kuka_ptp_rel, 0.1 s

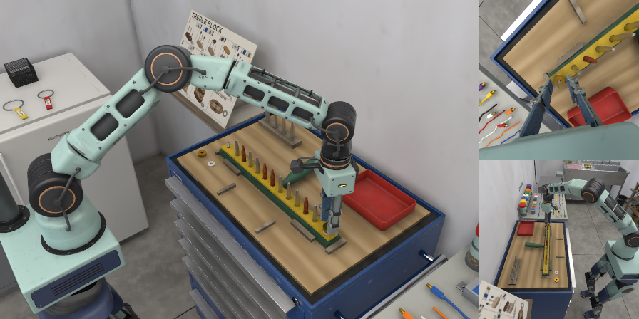R joints 14 49 -36 72 29 68 154, 533 -334 85, 0 1 -100, 41 91 0, 35. Torso joints 438. Base. Camera -55 -866 905, 43 65 -63, 81 -58 -6

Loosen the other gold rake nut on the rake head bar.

PTP_REL {A1 0.01, A2 0.19, A3 0.10, A4 0.40, A5 0.14, A6 -0.55, A7 -0.18}
